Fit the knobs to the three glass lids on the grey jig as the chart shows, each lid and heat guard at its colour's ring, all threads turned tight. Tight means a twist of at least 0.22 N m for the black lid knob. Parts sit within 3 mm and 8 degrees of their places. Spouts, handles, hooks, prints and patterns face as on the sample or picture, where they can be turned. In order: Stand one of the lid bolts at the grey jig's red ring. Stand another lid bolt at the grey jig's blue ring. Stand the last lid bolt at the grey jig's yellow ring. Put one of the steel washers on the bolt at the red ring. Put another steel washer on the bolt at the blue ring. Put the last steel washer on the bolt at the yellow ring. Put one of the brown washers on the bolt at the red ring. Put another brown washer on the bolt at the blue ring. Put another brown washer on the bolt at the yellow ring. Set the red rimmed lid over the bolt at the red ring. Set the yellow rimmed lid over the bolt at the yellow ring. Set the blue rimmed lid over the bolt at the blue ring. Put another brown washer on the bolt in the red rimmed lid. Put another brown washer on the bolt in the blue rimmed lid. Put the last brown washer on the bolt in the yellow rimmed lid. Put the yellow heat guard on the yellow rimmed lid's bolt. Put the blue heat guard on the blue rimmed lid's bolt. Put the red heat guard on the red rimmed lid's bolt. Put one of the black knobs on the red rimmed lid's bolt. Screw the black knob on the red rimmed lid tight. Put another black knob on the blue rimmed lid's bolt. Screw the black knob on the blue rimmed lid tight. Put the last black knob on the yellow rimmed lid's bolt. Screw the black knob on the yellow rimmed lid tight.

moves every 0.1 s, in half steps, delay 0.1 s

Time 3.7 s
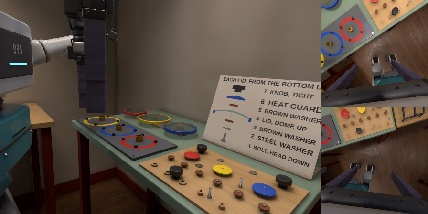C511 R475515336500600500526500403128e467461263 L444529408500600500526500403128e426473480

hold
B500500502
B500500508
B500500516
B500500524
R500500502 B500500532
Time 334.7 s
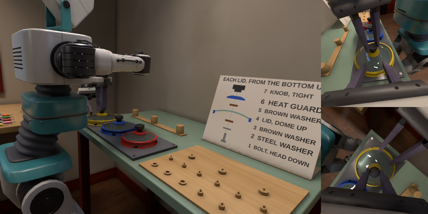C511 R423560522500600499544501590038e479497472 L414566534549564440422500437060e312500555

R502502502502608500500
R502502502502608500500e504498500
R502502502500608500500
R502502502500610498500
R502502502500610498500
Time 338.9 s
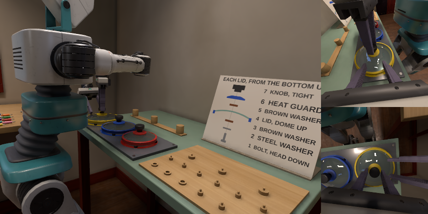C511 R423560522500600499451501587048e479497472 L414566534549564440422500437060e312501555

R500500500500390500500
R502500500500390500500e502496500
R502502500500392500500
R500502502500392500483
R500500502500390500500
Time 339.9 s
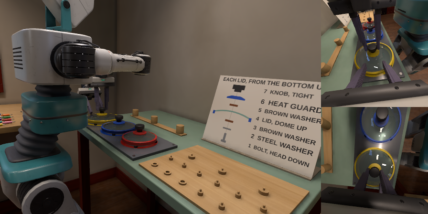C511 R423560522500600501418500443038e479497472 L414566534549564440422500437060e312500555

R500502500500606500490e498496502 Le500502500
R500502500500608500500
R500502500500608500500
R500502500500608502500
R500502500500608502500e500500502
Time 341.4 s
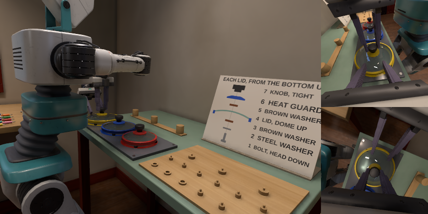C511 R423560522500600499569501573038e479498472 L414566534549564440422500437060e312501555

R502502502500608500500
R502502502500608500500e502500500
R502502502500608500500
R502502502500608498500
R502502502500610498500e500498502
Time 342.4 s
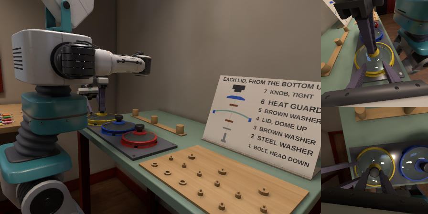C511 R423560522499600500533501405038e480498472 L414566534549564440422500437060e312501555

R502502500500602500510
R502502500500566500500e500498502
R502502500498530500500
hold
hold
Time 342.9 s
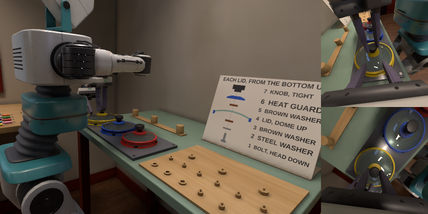C511 R423560522500600501462501408039e480497472 L414566534549564440422500437060e312501555

hold
hold
hold
R500500502500454500500
R500500502500408500500
R498500500500392500500
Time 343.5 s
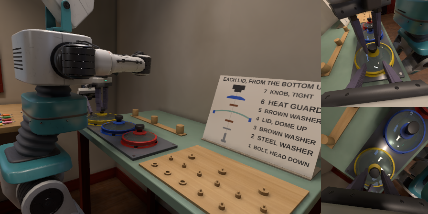C511 R424560522500600500484500401048e479498472 L414566534549564440422500437060e312501555

R498500500500392500500e500496502
R500500502500392500500
R502500502500392500500
R500500500500390500500
R500500500500390500500e500498502
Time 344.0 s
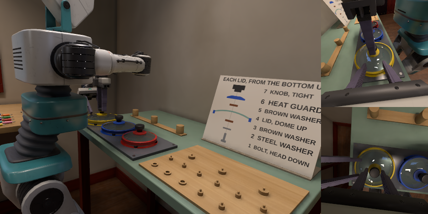C511 R423560522500600500576501435048e480498472 L414566534549564440422500437060e312501555

R500500500500392500500
R502500502500392500500
R500502500500390500500e498498504
R500502500500390500500
R500500500500392500500
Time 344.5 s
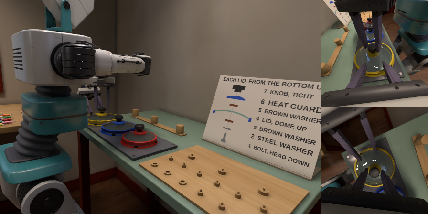C511 R423560522499600500595501532048e480498472 L414566534549564440422500437060e312501555

R500500502500392500500
R500500502500390498500e498496502
R500500500500390498500
R500500500500392500500
R500502500500392500500
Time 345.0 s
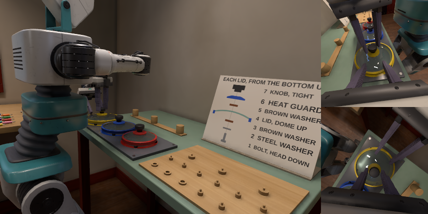C511 R423560522500600500531500595048e479497472 L414566534549564440422500437060e312501555

R502502502500392500500e500496502
R500500502500390500500
R500500502500390500500
R500500500500392500500
R500500500500392500500
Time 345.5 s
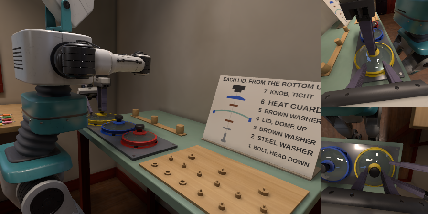C511 R423560522500600500434500575048e479497472 L414566534549564440422500437060e312501555

R500500500500390500500e502496500
R500500502500390500500
R502500502500392500483
R500502500500392500500
R500502500500398500500
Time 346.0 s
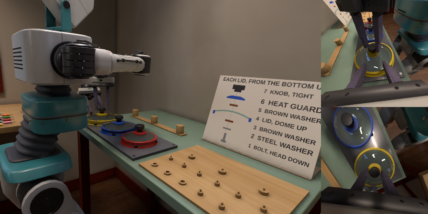C511 R424560522501600500402501483048e479497472 L414566534549564440422500437060e312501555

R500500502500436500500e502494500
R500500502500486500500
R500500502500544500500
R502500502500588500500
R502500502500606500500
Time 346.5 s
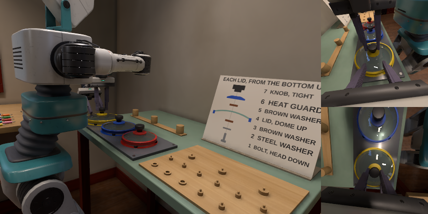C511 R423560522501600501413501450038e479497472 L414566534549564440422500437060e312500555

R500500502500608500490e500498502
R500500502500608500500
R500500500500608500500
R500500500500608500500e500498502
R500500500500608500500
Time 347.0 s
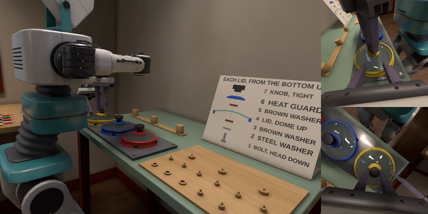C511 R423560522500600500417500556038e479497472 L414566534549564440422500437060e312501555

R500500502500608500500
R500500502500608500500e500498502
R500500502500610498500
R500500500500610498500
R502500500500608500500
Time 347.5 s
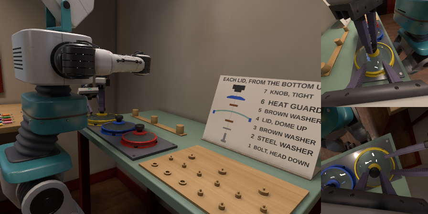C511 R423560522500600499505501600038e479498472 L414566534549564440422500437060e312501555

R502500500500608500500e504498500
R502500502500608500500
R500500502500608500500
R500500502500610500500e500498502
R500500500500610500500
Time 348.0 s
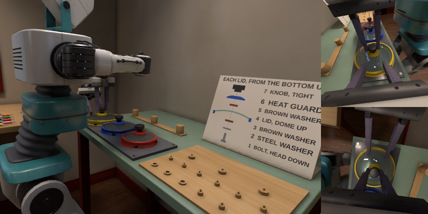C511 R423560522499600500582501557038e479498472 L414566534549564440422500437060e312501555

R500500500500608500500
R502500500500608500500e500498502
R502500502500608500500
R500500502500608500500
R500500502500610500500e500498502
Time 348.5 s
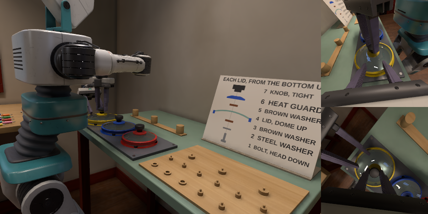C511 R423560522499600500591501459038e480498472 L414566534549564440422500437060e312501555

R500500500500610500500
R500500500500608500500
R500500500500608500500e500498502
R500500502500608500500
R500500502500602500510
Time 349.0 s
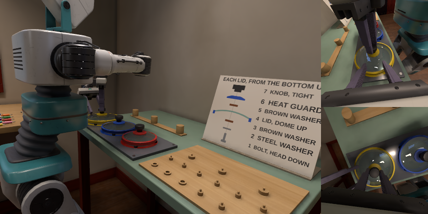C511 R423560522500600501502501400038e479498472 L414566534549564440422500437060e312501555

R500500502500568500500
R500500500500530500500
hold
hold
hold
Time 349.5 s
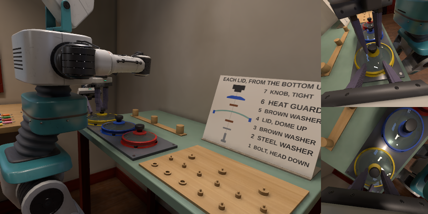C511 R423560522500600500461501408048e479498472 L414566534549564440422500437060e312501555

hold
hold
R502500502500454500500
R502500502500408500500e502496500
R500500500500392500500
R500500500500392500500
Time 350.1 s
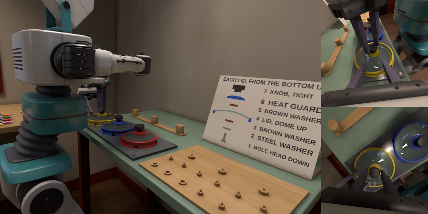C511 R424560522500600501504501400048e480498472 L414566534549564440422500437060e312501555

R500502502498392500500
R500502502498390500500e498496502
R500500500500390500500
R500500500500390500500
R500500500500390500500
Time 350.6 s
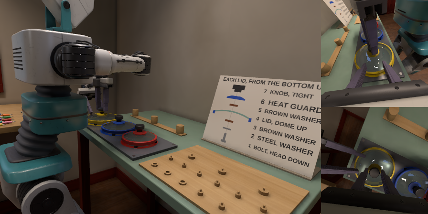C511 R423560522500600500588500452048e480497472 L414566534549564440422500437060e312501555

R500500502500392500500
R500500500500392500500e500496502
R500500500500390500500
R500500502500390500500
R500502502500392500500
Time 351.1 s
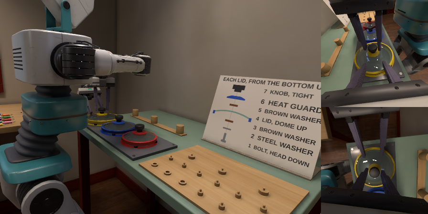C511 R423560522499600500580501560048e479498472 L414566534549564440422500437060e312501555

R500502500500392500500e500496502
R500500500500390500500
R502500500500390500500
R500500500500390500500
R500500502500392500500e500496502
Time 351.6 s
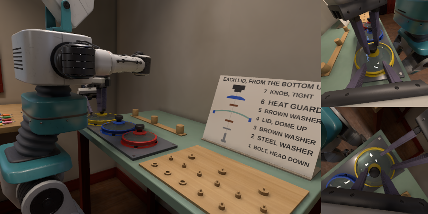C511 R424560522500600499500501600048e479498472 L414566534549564440422500437060e312501555

R500500502500392500500
R500500502500390500500
R500502500500390500500
R500502500500392500500e502498500
R502500500500392500500
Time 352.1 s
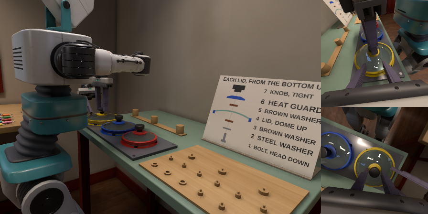C511 R423560522500600500414501552048e479498472 L414566534549564440422500437060e312501555

R502500502500390500500
R500500502500390500483
R500500502500392500500e502498500
R500500500500398500500
R500502500500436500500
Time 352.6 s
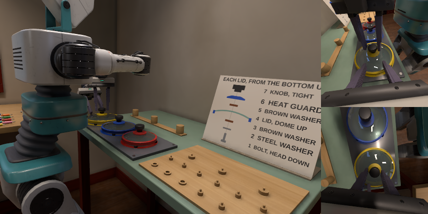C511 R424560522501600500411501454048e479497472 L414566534549564440422500437060e312501555

R500502502500486502500
R500500502500542500500
R500500502500586500500e500496502
R500500502500604500500
R500500502500606500490
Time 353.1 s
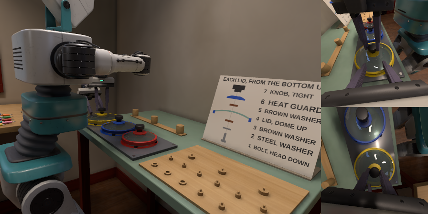C511 R423560522500600500401500486038e479497472 L414566534549564440422500437060e312501555

R500500502500606500500e500500502
R500500502502608500500
R502500502502608500500
R502500502500606500500e500498502
R502500502500606500500
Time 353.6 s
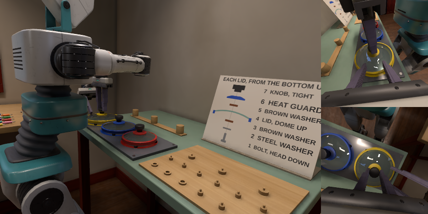C511 R423560522500600500428500570038e479498472 L414566534549564440422500437060e312501555

R500500502500608498500
R500500502500608498500e500498502
R502500502500608500500
R502500500500606500500
R502500500500606498500e502498500
